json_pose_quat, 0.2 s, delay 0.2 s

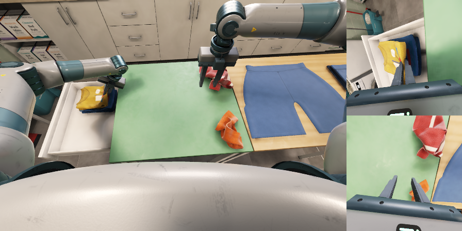R 515 -154 997, 0 0 -100, 0 -100 0, 50. L 610 411 793, -4 58 -81, 5 -81 -58, 6. Base. Head 0 63. Camera 119 0 1468, 45 0 -89, 0 -100 0
{"right": {"position": [0.515, -0.154, 0.997], "rotation": [0.001, -1.000, 0.001, -0.001], "gripper": 0.050}, "left": {"position": [0.610, 0.411, 0.793], "rotation": [0.306, -0.952, -0.031, 0.011], "gripper": 0.006}, "base": [0.000, 0.000, 0.000], "head": [-0.001, 1.101]}

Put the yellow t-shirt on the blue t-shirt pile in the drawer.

{"right": {"position": [0.515, -0.154, 0.998]}, "left": {"position": [0.610, 0.408, 0.784], "rotation": [0.285, -0.958, -0.032, 0.010]}}
